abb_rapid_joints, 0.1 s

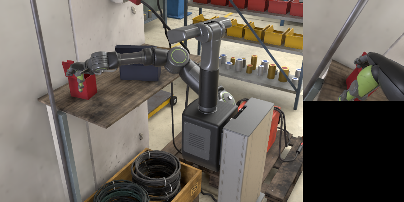R joints 129 4 65 63 81 65 -99, 649 66 145, 37 6 -93, 89 -29 34, 83, tips 16 -2 113, 25 100 110, 7 102 114, -11 102 110, -29 98 91. Torso joints 788. Camera -432 984 823, 52 -70 -50, -81 -58 -3
MoveAbsJ [129.3,3.9,64.7,62.5,81.2,65.3,-98.5], vmax, fine, tool0;
g_MoveTo 83.5;
Set_thumb [16.1,-2.1,113.3];
Set_index [25.1,100.2,109.7];
Set_middle [6.5,102.2,114.3];
Set_ring [-11.4,101.9,110.0];
Set_little [-29.2,97.5,90.9];
Set_torso [788.0];

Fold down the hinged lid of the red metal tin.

MoveAbsJ [130.3,7.5,65.0,63.0,82.0,65.0,-102.0], vmax, fine, tool0;
Set_thumb [16.1,-2.0,113.3];
Set_ring [-11.4,101.8,110.0];
Set_little [-29.3,97.5,90.9];
